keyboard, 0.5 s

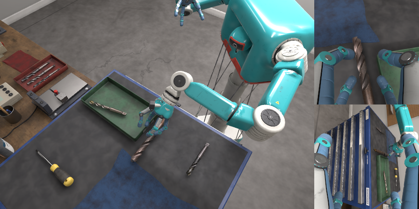R 150 561 887, 10 47 -88, -91 -31 -27, 126, tips 0 -73 123, 72 0 123, 0 72 123, -72 0 123. L -34 681 360, -56 67 -50, -82 -53 20, 53, tips 0 33 123, 34 0 123, 0 -33 123, -34 0 123. Camera 773, 0 82 57, 100 0 0

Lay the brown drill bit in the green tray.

L> a1 f28 s11 q2
